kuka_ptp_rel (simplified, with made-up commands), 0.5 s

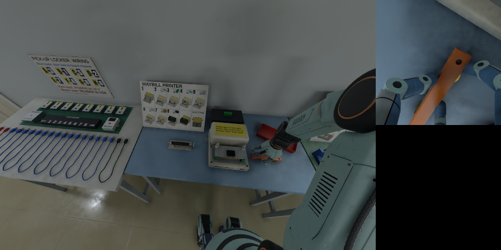R joints 22 29 115 7 28 -25, 384 -169 25, -1 0 -100, 100 -5 -1, 49, tips 0 -9 146, 36 22 147, -38 26 148. Torso joints 250. Base. Camera 50 217 692, 63 6 -78, 9 -100 0

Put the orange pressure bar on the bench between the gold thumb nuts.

PTP_REL {A1 0.04, A2 -1.71, A3 -0.27, A4 -0.42, A5 1.95, A6 0.44}
GRIP(76.9)
SET_thumb({thumb_x 0.0, thumb_y -33.5, thumb_z 3.9})
SET_index({index_x 13.6, index_y 11.4, index_z 0.3})
SET_middle({middle_x -12.0, middle_y 8.9, middle_z -0.3})
